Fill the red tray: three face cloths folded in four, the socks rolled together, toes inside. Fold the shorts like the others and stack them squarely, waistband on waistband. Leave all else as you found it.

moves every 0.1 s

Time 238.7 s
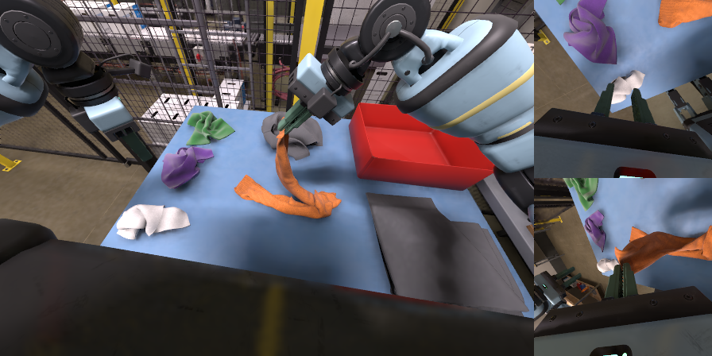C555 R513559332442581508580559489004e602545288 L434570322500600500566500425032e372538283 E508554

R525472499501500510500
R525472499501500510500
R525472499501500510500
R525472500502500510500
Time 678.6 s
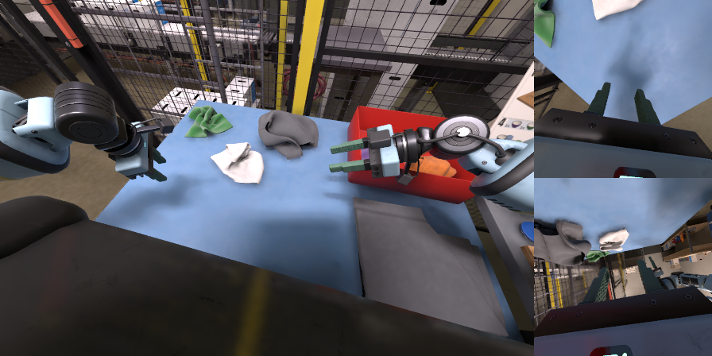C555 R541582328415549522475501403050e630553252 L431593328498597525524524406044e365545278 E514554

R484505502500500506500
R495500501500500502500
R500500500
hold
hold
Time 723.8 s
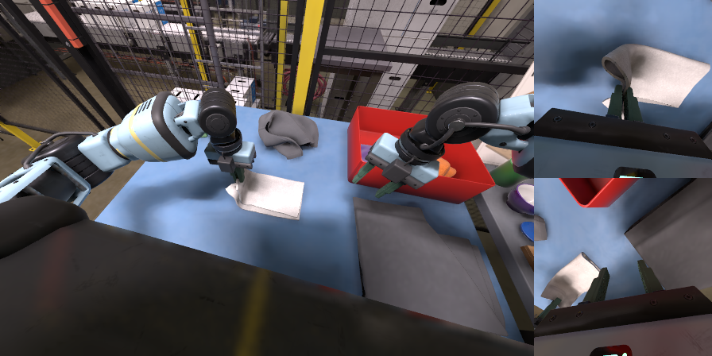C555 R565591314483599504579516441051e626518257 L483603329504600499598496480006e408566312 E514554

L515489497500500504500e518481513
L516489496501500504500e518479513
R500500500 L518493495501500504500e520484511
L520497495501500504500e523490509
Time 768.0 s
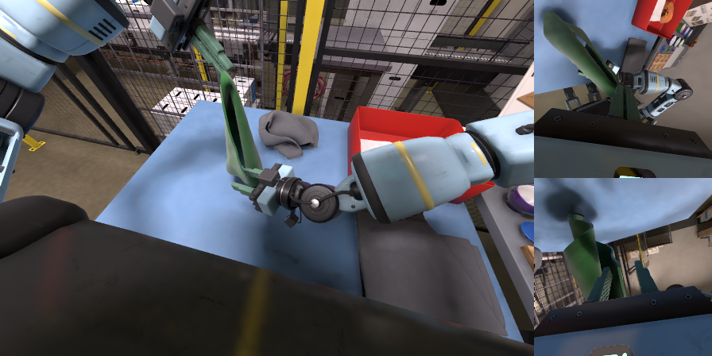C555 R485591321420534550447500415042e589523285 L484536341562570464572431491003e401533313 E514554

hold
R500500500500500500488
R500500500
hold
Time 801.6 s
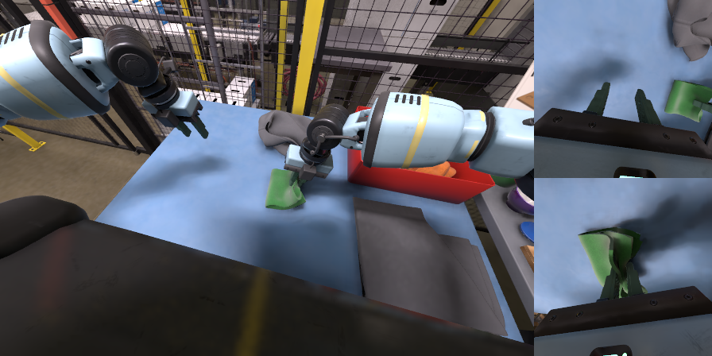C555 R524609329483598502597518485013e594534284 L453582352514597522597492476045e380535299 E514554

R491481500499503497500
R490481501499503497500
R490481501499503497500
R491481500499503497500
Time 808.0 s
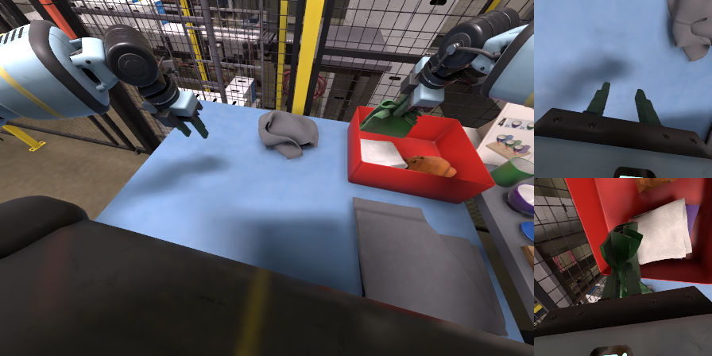C555 R600576371510591540480541411011e610520273 L453582352514597522597492476045e380535299 E514554

hold
hold
hold
R501507498499501500500
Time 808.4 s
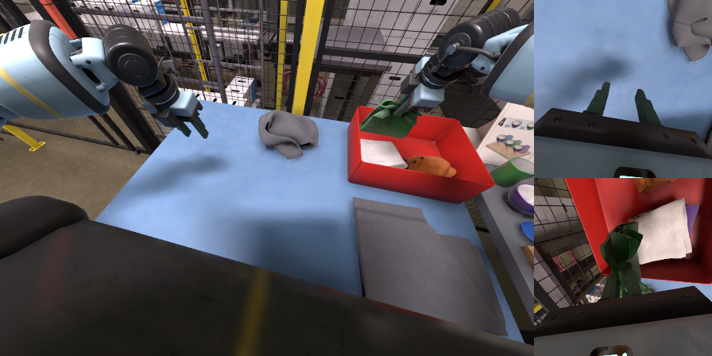C555 R600576370510591540480541411011e610520273 L453582352514597522597492476045e380535299 E514554

R503514495498501500500
R503518494498500501500
R502517494497500501500
R500516491496500501500
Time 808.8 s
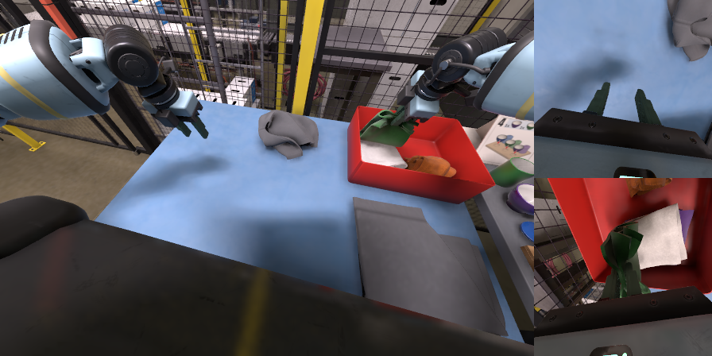C555 R601583368509593536479537409011e611523273 L453582352514597522597492476045e380535299 E514554

R498515489495501501500
R497516488494501502500
R497516488494500502500
R497516487493500502500
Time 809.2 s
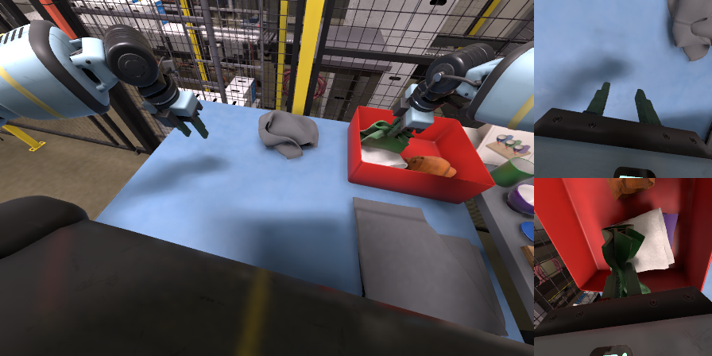C555 R600590362507596528478529407011e612525273 L453582352514597522597492476045e380535299 E514554

R497517487491500502500
R496518487491500502500
R496518487491500502500
R497518489491499502500
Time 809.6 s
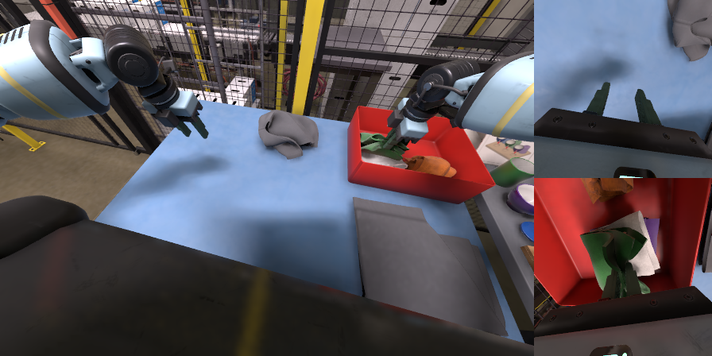C555 R598598357504599515477515404011e611529274 L453582352514597522597492476045e380535299 E514554

R498518491492499502500
R498518492492500502500
R498517492492500502500
R499510495
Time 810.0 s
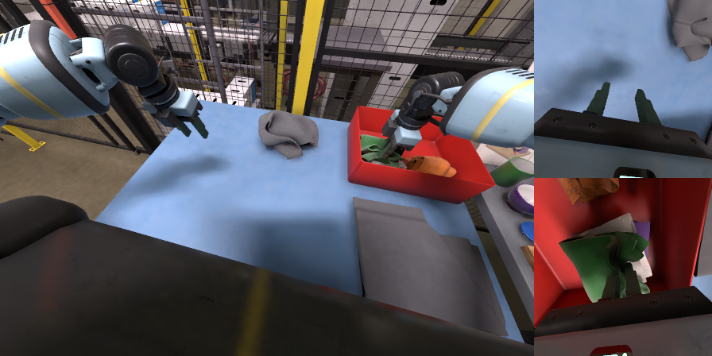C555 R597606353501600504478504403011e608534277 L453582352514597522597492476045e380535299 E514554

hold
hold
hold
hold
R499501498498500500510
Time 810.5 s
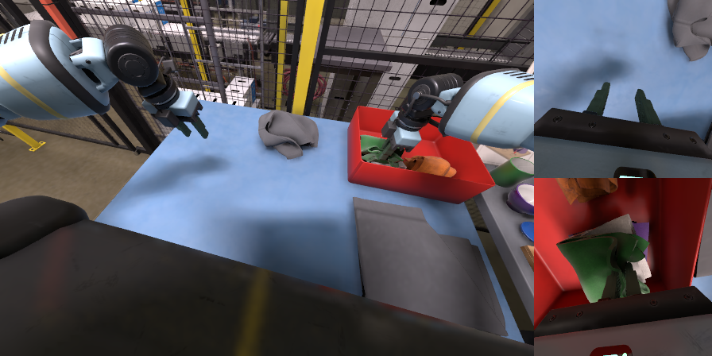C555 R597606353501600504478504403011e608534277 L453582352514597522597492476045e380535299 E514554

R499501496498500501525
R499501496498500501500e499496500
R499501495498500500515e499496501
R498499495
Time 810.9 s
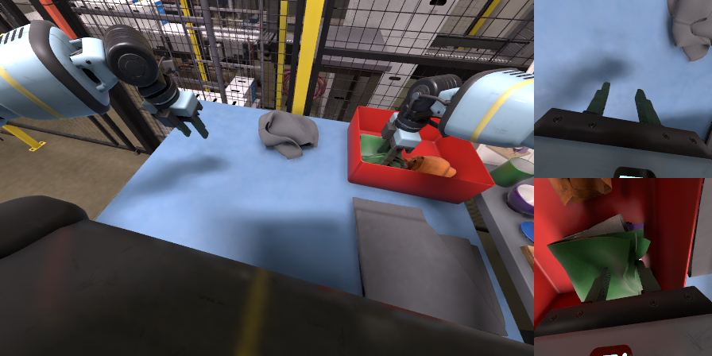C555 R596606351501600500478501403047e608533277 L453582352514597522597492476045e380535299 E514554

R499499495499500500511
R499498495
R499497495
R499490497
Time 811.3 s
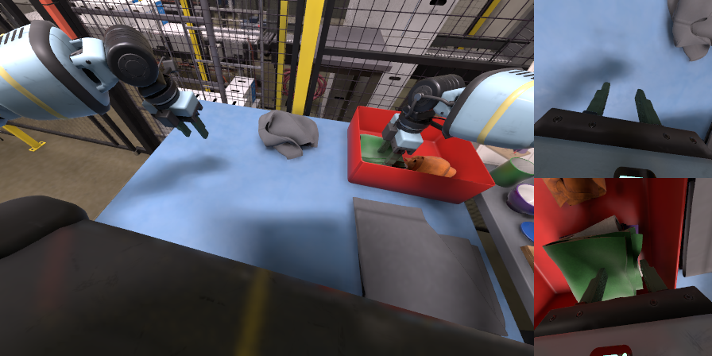C555 R596605349501600500478500403058e610532276 L453582352514597522597492476045e380535299 E514554

R500482498
R500477498
R499477498
R497475497502498500500
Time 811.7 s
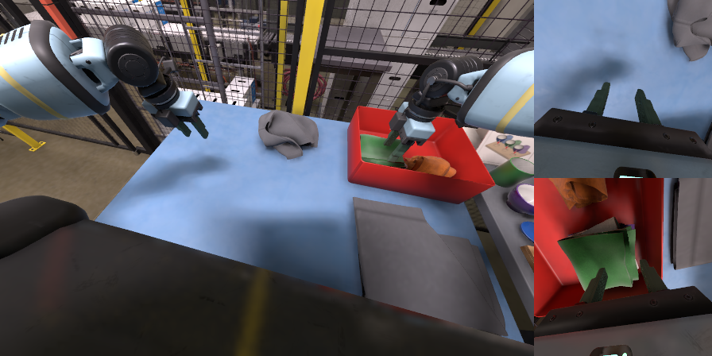C555 R596595348500600500478500402058e611527274 L453582352514597522597491476045e380535299 E514554

R494474496504496499497
R494472495504496499500
R492473493504495499500
R486481486503491500500
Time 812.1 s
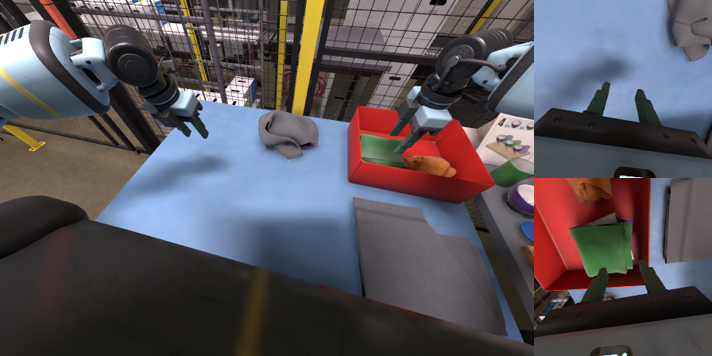C555 R592583345502600507486507401055e615520269 L453582352514597522597491475045e380535299 E514554

R479490479502486500500
R476493475501484501500e510490487
R475493475501484501497
R475493474502484501500
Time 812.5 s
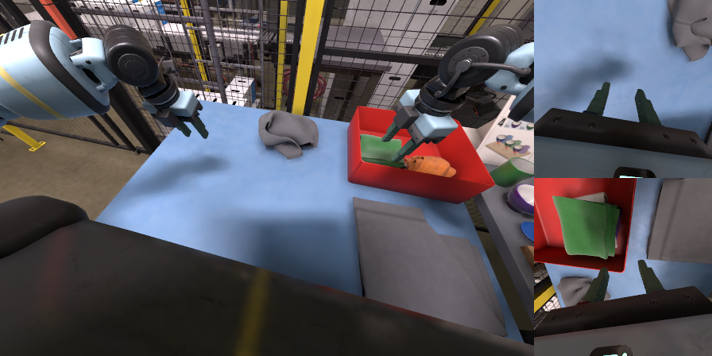C555 R582580334499600510510510401052e620516263 L453582352514597522597491475045e380535299 E514554

R475494475502484501500
R475493475501484501500
R475493475501485501500
R475493475501485501500
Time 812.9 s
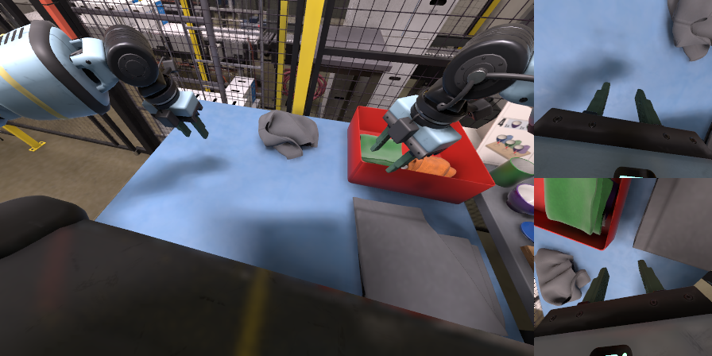C555 R570577323495599512533513406052e623514259 L453582352514597522597491476045e380535299 E514554

R477495476501485501497e502493494
R486497485500491501500e500494497
R496499495500497500500e500498499
Re501502500
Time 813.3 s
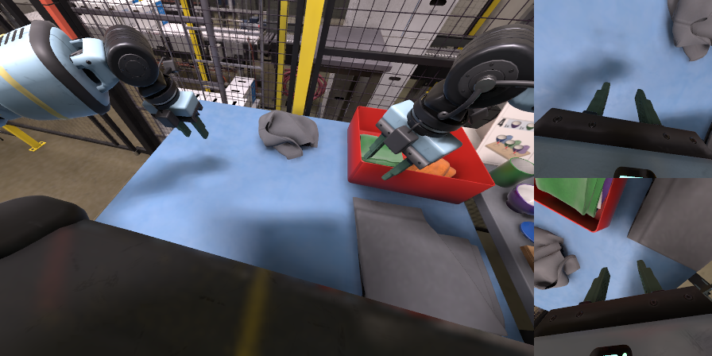C555 R565576318493599512543514411049e623512257 L453582352514597522597491476045e380535299 E514554

hold
hold
hold
R507501508499506500500
R514503515498512500497
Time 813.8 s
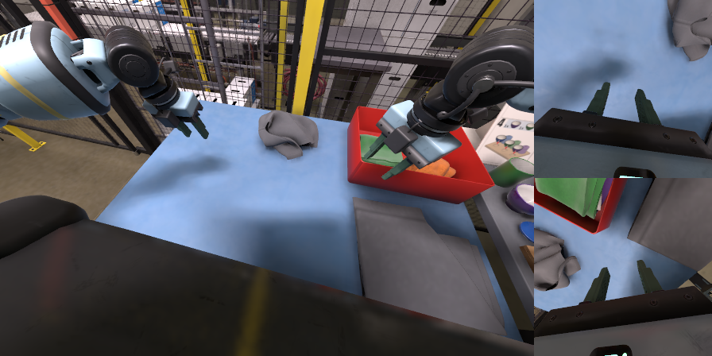C555 R567576320494599512540513409049e623513258 L453582352514597522597492476045e380535299 E514554

R517505517498513499500
R517505517498513498500
R517505517498514499500
R517504517498514499496
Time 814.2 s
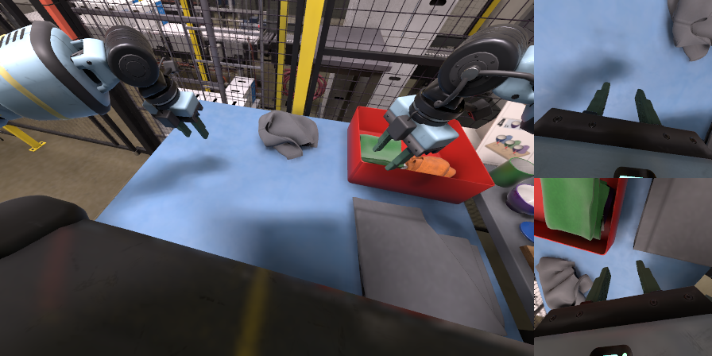C555 R574579327497600509520510403046e622515261 L453582352514597522597492476045e380535299 E514554

R517504516498513499500
R516504517498513499500e493501508
R517505517498514499500e492501509
R517506517498514499500e492502509
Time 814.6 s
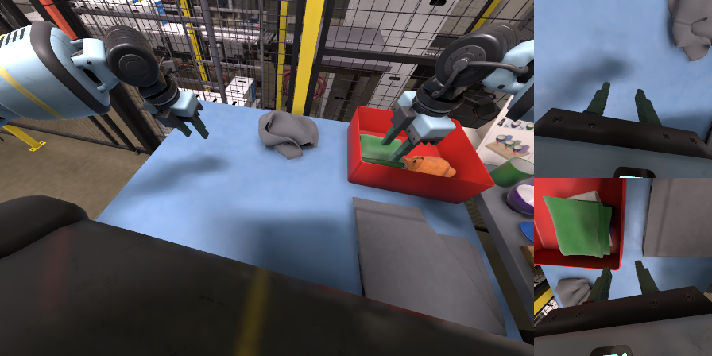C555 R582580334500600506500506400042e619516264 L453582352514597522597492476045e380535299 E514554

R516513519498511499500
R516521522498508500497
R516525523498507500500
R516524524499507500496
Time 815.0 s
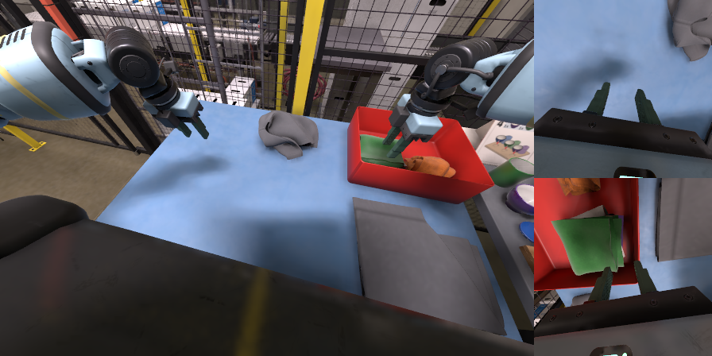C555 R589589344501600502485502401039e614522271 L453583352514597522597492476045e380535299 E514554

R516524523499508501500
R515523521499507501500
R509514513499504500500
R503504505
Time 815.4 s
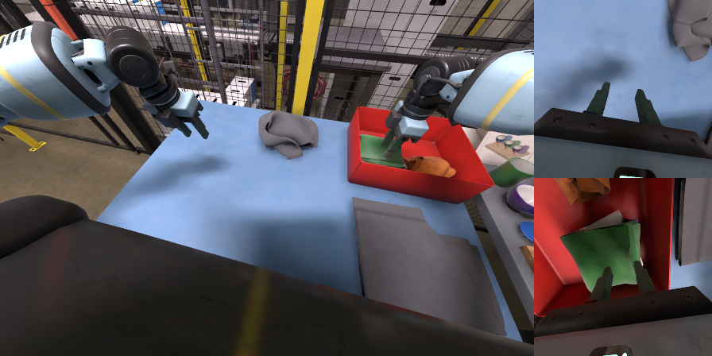C555 R595598352500600499476499403038e607529277 L453583352514597522597492476045e380535299 E514554

hold
hold
R500508500501500500497
R500515500500500500496
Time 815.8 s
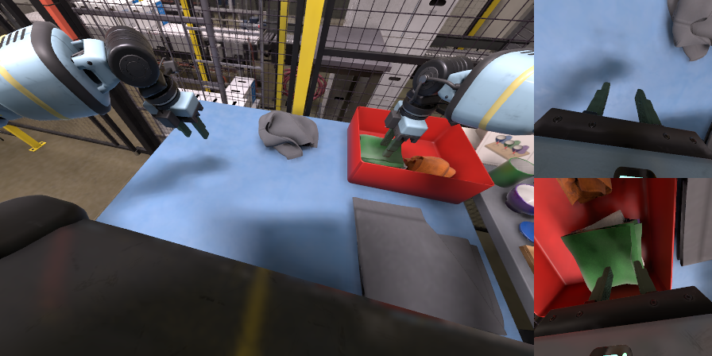C555 R595599352500600500476500403038e607530277 L453582352514597522597492475045e380535299 E514554

R500519499
R500517500
R500513500
R499508500
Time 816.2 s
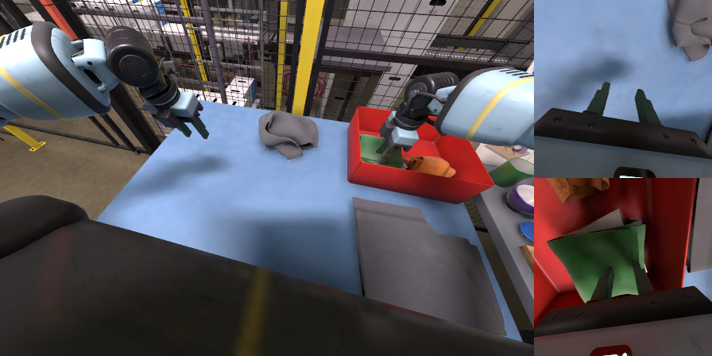C555 R595606352500600499476500403034e607534278 L453583352514597522597492476045e380535299 E514554

R499506500
R500506500
hold
R500501500500500500490
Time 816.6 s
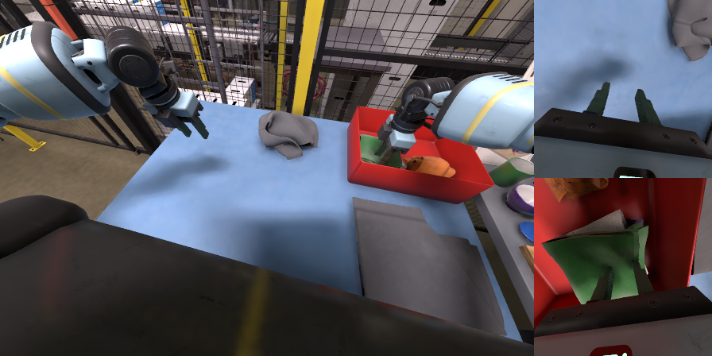C555 R595608352500600500476500403034e607535278 L453582352514597522597492476045e380535299 E514554

R500501501500500500490
R501501502500500500490
R501500503
R500500503500500500490
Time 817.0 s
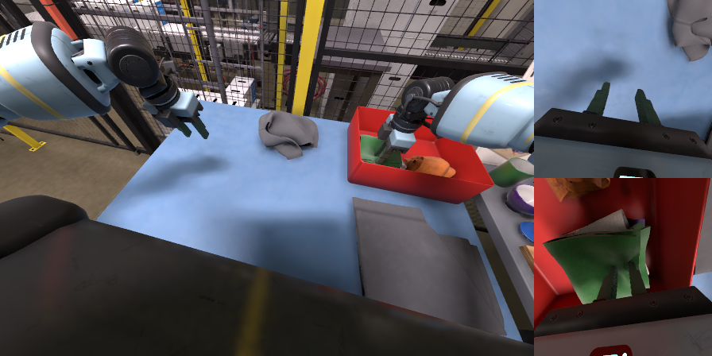C555 R595608353500600500476500403020e606535279 L453582352514597522597492476045e380535299 E514554

R500500503500500500490
R501500503500500500497
R501500503
R501500502501500500495
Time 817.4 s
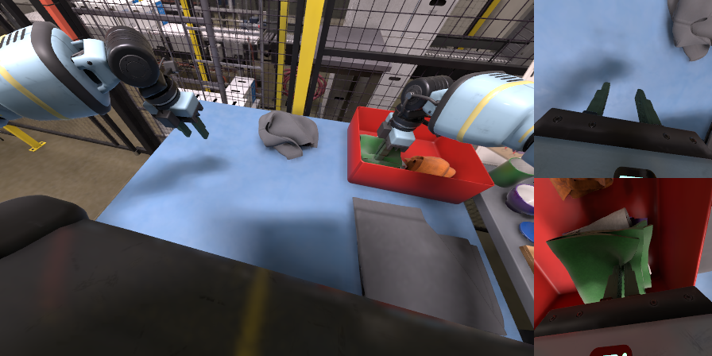C555 R596608354500600500476500403006e604536279 L453582352514597522597492476045e380535299 E514554

R501500503
R501500503500500500500
hold
hold
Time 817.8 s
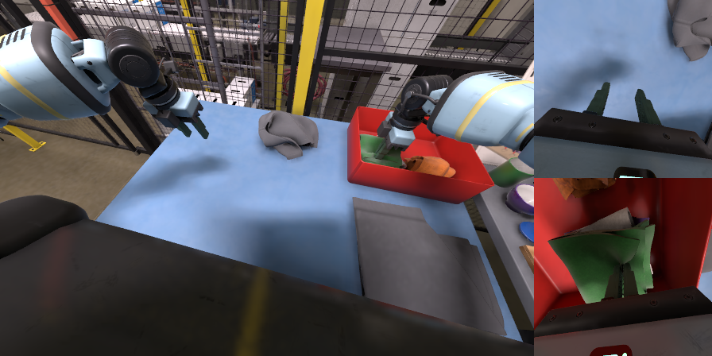C555 R596608355500600500476500403004e604536280 L453582352514597522597492476045e380535299 E514554

R500496500
R500492499
R500490499
R499490498
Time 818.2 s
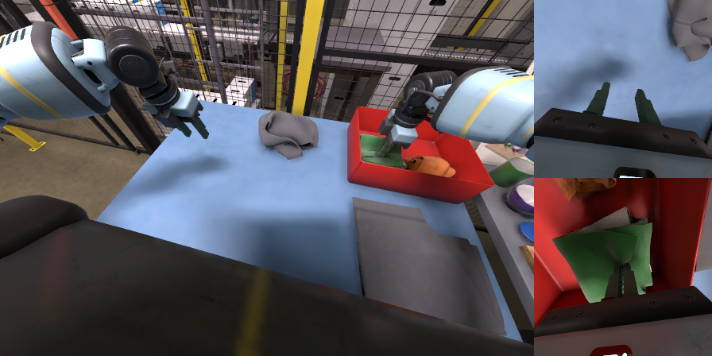C555 R596605355500600500476500403004e604535279 L453582352514597522597492475045e380535299 E514554

R499490498
R500491498
R500494499
hold
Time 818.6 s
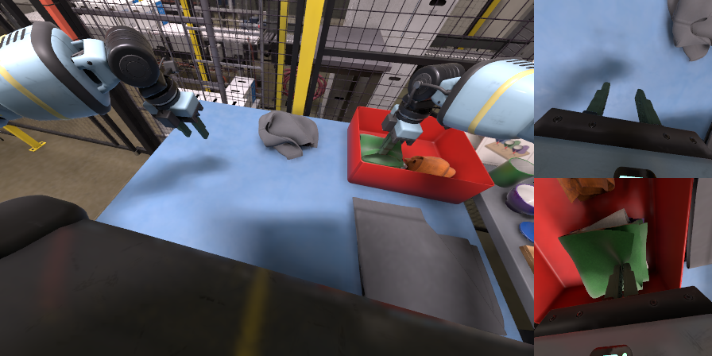C555 R596601354500600500476500403004e606532279 L453582352514597522597492476045e380535299 E514554

hold
hold
R499500498
R499500496
R499500495
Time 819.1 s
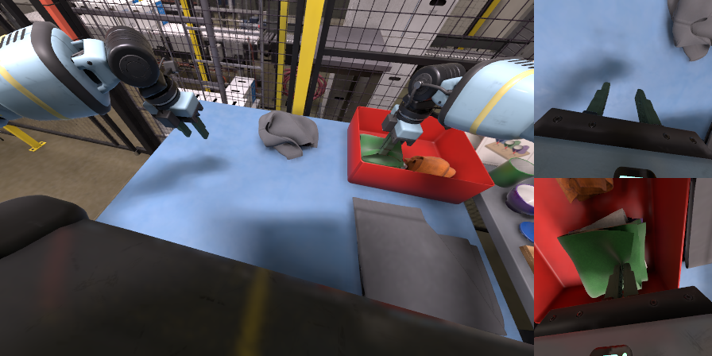C555 R595601353500600500476500403004e606532278 L453583352514597522597492476045e380535299 E514554

R499500495
R499499495
R499499495
R499499495
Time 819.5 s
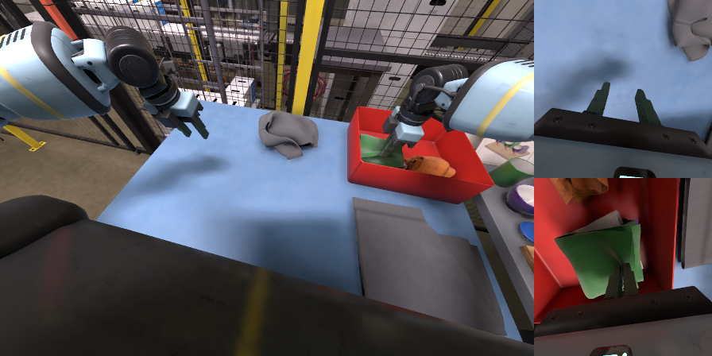C555 R595601351500600500476500403004e609531276 L453582352514597522597491476045e380535299 E514554

R499499495
hold
hold
hold
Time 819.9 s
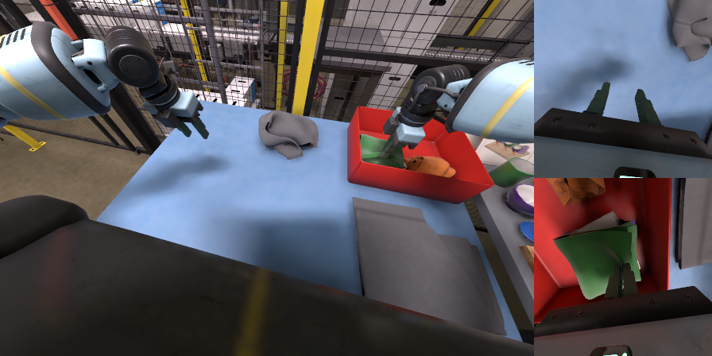C555 R594601350500600500476500403004e610531275 L453582352514597522597492476045e380535299 E514554

hold
R500500498e500495500
R500499497e502494497
R499497496
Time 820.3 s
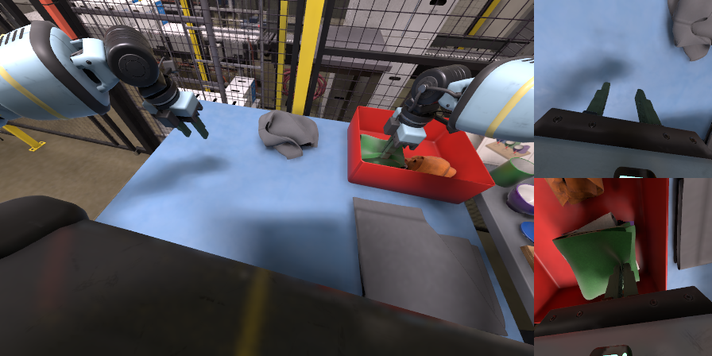C555 R594600348500600500476500403004e610529275 L453582352514597522597492476045e380535299 E514554

R499497496
R499498496
R500499497
R500503498
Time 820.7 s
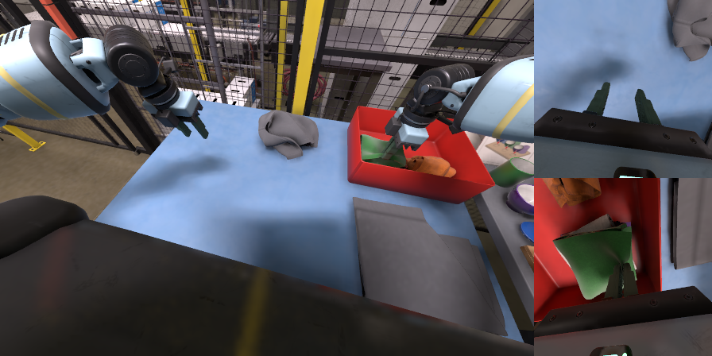C555 R594600347500600500476500403004e612528274 L453582352514597522597492476045e380535299 E514554

R499506499
R500508500
R500508501
R500508501
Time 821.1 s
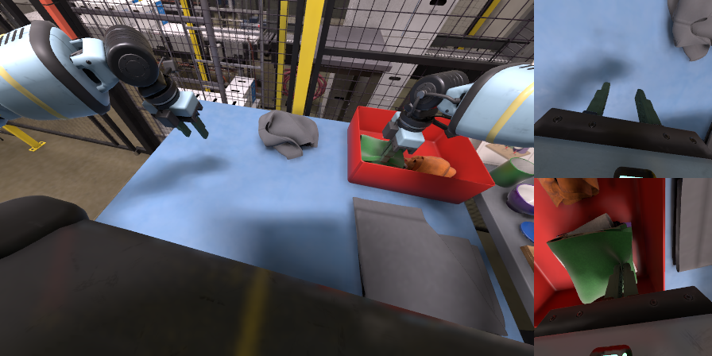C555 R594603347500600500476500403004e611530274 L453582352514597522597492476045e380535299 E514554

R499507501
R499505500
hold
hold
hold
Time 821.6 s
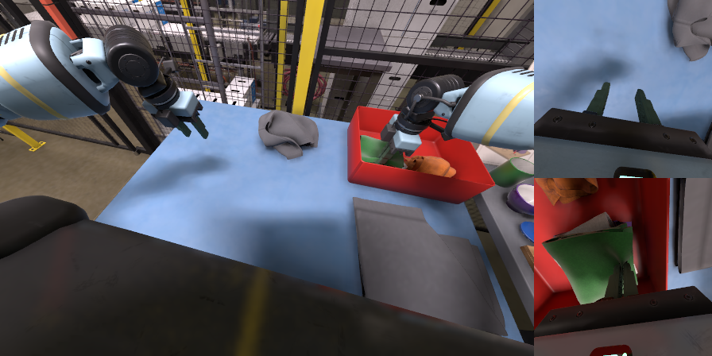C555 R594605347500600500476500403004e611531274 L453582352514597522597492476045e380535299 E514554

R500500499500500500510
R500500497500500500515
R499500496
R499500496500500500510
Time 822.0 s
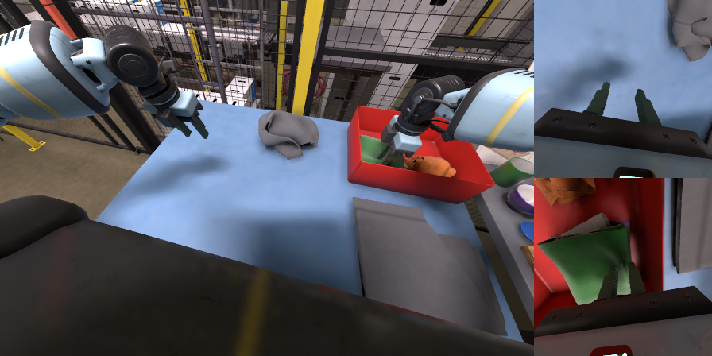C555 R593605346500600500476500403026e612530274 L453582352514597522597492476045e380535299 E514554

R499499496
R499498497
R500493498
R500486498
